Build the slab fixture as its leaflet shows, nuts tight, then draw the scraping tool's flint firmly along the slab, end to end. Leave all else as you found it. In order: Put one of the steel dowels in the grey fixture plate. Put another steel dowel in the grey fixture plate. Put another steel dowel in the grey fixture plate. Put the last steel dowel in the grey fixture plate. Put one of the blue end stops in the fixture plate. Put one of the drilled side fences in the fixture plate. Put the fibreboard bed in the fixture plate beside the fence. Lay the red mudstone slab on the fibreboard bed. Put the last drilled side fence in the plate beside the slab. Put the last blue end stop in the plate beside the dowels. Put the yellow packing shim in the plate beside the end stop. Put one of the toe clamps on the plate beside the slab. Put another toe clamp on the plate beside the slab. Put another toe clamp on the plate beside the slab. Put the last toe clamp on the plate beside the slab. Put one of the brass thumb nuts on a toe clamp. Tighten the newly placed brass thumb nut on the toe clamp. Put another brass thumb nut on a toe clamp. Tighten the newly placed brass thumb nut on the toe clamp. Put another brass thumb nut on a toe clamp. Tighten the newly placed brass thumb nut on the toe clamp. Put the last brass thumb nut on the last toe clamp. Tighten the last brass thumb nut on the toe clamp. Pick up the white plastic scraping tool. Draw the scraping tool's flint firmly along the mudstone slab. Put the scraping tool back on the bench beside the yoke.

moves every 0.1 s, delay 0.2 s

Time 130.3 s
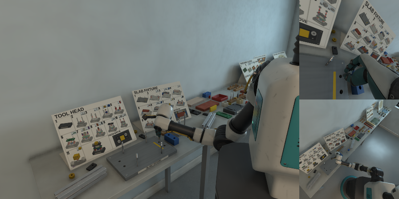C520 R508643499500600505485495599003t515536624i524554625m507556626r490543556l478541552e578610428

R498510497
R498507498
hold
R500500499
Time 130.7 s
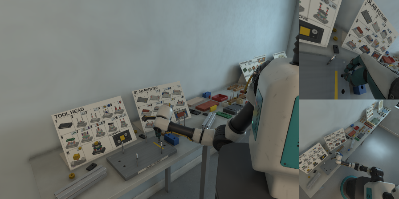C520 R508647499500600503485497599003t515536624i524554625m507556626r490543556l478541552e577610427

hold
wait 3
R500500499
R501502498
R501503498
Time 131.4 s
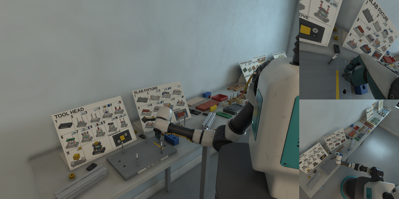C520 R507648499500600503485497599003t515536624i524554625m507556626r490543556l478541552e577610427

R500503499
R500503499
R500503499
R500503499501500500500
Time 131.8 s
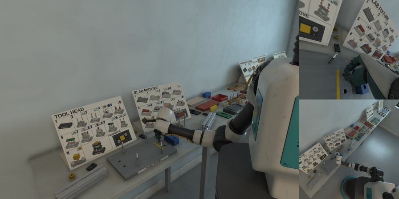C520 R508649499500600503485497599003t515536624i524554625m507556626r490543556l478541552e577610427

R500503499
R500503498
R501503499
Rt500508497m499493496
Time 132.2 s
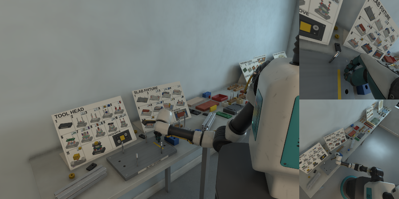C520 R507651499500600503485497599003t515536624i524554625m507556626r490543556l478541552e577610426

hold
R500499499
hold
hold
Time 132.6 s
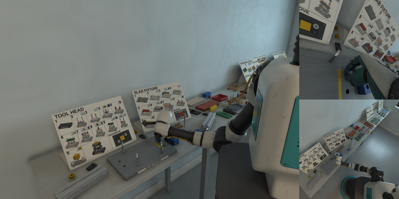C520 R508652499500600503485497599003t515536624i524553625m506556625r490543556l478541552e577610426

Rt500504499i500499500m500497499
Rt500500501i500499500m500499500
Rt500498500i500502500m500502500
Rt500496500i500505500m500504500
Rt500490499i500515499m500511499r500499502l500500502
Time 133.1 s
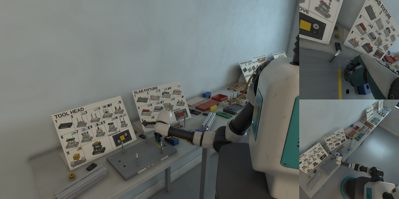C520 R508652499500600504485496599004t515536624i524553626m506556625r490543556l478541552e577610426

Rt500490500i500514500m500511500r500497503l500499504
Rt500495500i500509500m500507500r500498506l500499503
Rr500499504l501498503
Rr500500503l501499503
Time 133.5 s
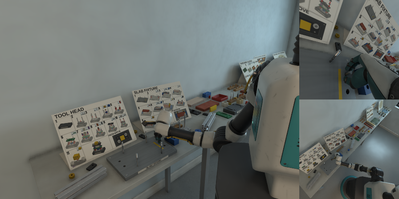C520 R508653499500600503485497599026t515526624i524567625m506567625r490541559l478540554e577610426

Ri500499500r500500502l501499503
Rr500500502
Rr500500502l500500502
Rr500500502
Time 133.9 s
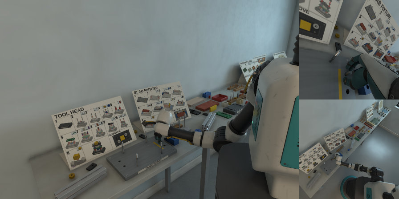C520 R508653499500600503485497599026t515527624i524567625m506568625r490540563l479539558e577610426

R500496499t500499500i500501500m500501500r500500502
R501482500
R504469505
R511466518499500500500
R518475530
R523484541
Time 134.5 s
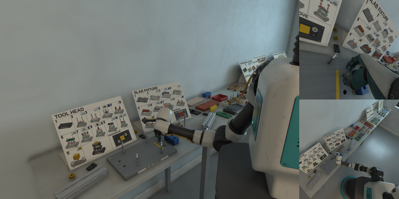C520 R508647500500600504485496599028t515526624i524568625m506569625r490540566l479539559e578610428

R525492543499500500500
R526494545499501500500
R525494543499501500500
R523495541
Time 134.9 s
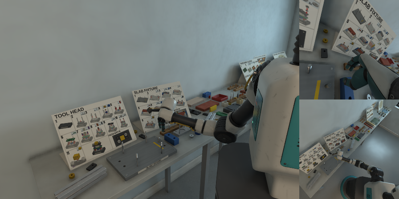C520 R515640515500600502485498599028t515526624i524568625m506569625r490540566l479539559e583604440

R521497537499500500500
R517502529
R513505520
R507505509
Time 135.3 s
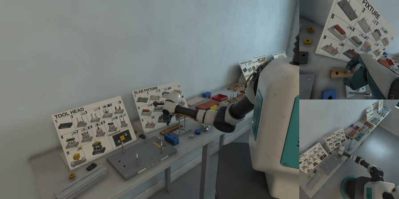C520 R524640532500600500486500599028t515526624i524568625m506569625r490540566l479539559e584596450

R503501503
hold
hold
R500510498
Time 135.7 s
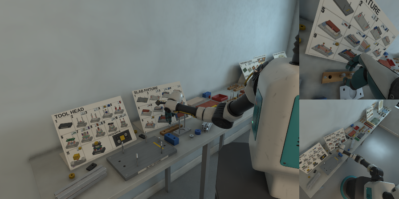C520 R527642538500600500486501599028t515526624i524568625m506569625r490540566l479539559e583594452

R500522499500501500500
R500527499
R500520499
R501510498501500500500
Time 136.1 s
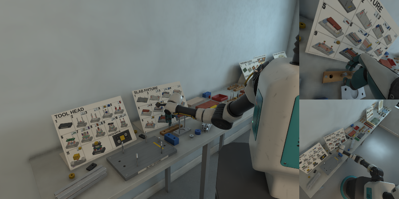C520 R527646538500600500486501599028t515526624i524568625m506569625r490540566l479539559e582595451

R501502498
hold
hold
R500498499t500505500i500495500m500495500
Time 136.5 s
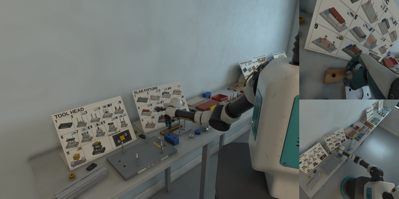C520 R527652538500600500487500599028t515526624i524568625m506569625r490540566l479539559e580595449

hold
Ri500495500m500495500
Rt500504500i500495500m500495500
Rt500504500i500495500m500495500
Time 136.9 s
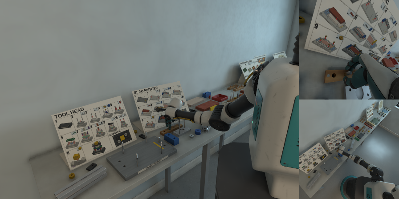C520 R527652538500600500487500599019t515530624i524564625m506564625r490540566l479539559e579595449

Ri500495500m500495500
Rt499504500i500495500m500495500
Rt499504500i500495500m500495500
Rt500504500i500494500m500495500
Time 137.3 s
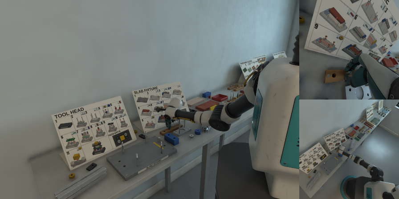C520 R527652538500600500487500599010t516534624i524558625m506559625r490540566l479539559e579595449

Rt500499500i500494500m501500500
Rt500505498i499499499m500498498
Rt501510497i498498498m500496497r500500498l500501498
Ri499500498r500500497l501500497
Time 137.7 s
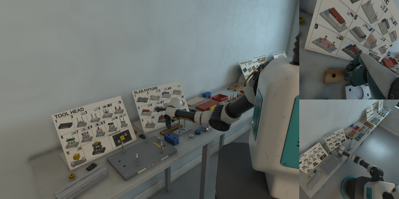C520 R527652538500600500487500599005t515534625i525553626m506556626r490540566l479539559e579595449

Ri499498499l501501497
Rt500507498i499496499m500495498r500500497l501501498
Rr500500497l500500498
Rl500500498
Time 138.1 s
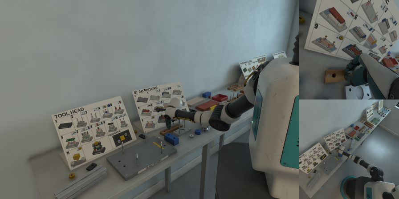C520 R527652538500600500487500599003t516537624i524554625m506556625r490540563l479540556e579595449

Rr500500497l500500498
hold
Rm499495498r500501498l500501498
hold
hold
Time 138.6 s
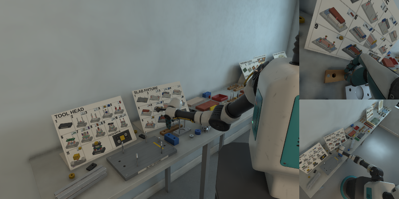C520 R527652538500600500487500599003t516537624i523554625m507556625r490540559l479540554e579595449

R500487498t499507498i500497499r499501499l500501499
R500477497
R498468489501502500500
R496469478500503500500r500501499
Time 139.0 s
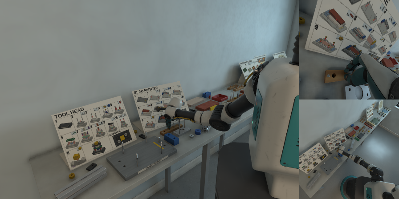C520 R526650538500600500487500599003t515537624i524554625m506556625r490541558l478542552e580595449

R491477464501505500500
R489489454501507500500t500509497m500494498r500501499l500500499
R487498448501508500500t500510496i499496498r500501499
R486500448501508500500m500493497
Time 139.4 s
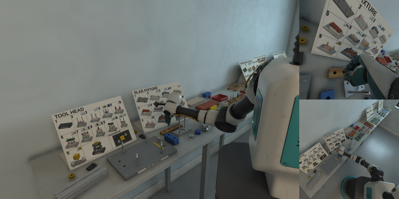C520 R525640528500600502492498600003t515537624i524553625m506556625r490542557l478542552e586597449

R485501447501508500500t500510497
R486502447500508499500
R487501450500507499500
R488502455501507499500
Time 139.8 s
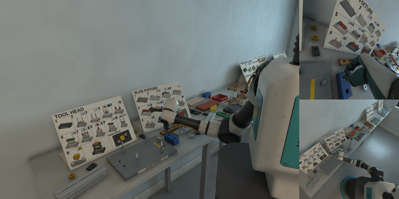C520 R520640508500600504503496600002t515537624i524553625m506556626r490543556l478542551e586606437

R490505463501505500500
R493507473500504500500
R496505485t500506498i499499500m499494497
R498501494
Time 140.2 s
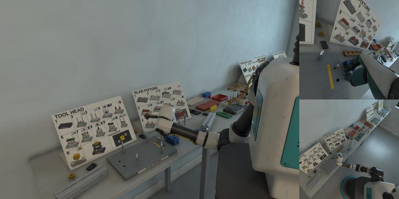C520 R517643490500600505512495599002t515537624i524553625m506556626r490543556l478542551e580613421

hold
hold
hold
R498503498
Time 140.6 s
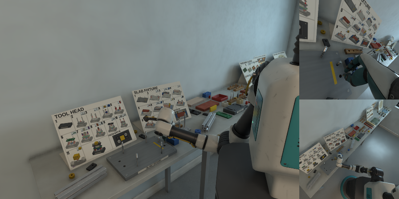C520 R516643489501600504513496599003t515537624i524554625m506556625r490543556l478542551e580613420

R496507498501500500500
R497509498
R498507499
hold
R500501499
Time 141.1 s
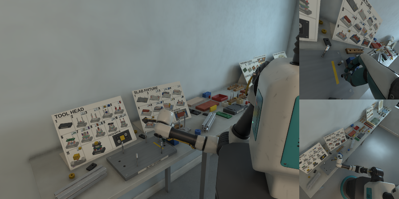C520 R515646489501600505513495599003t515537624i524554625m506556625r490543556l478542551e579613419

hold
hold
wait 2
R500500499501500499500
R500502499
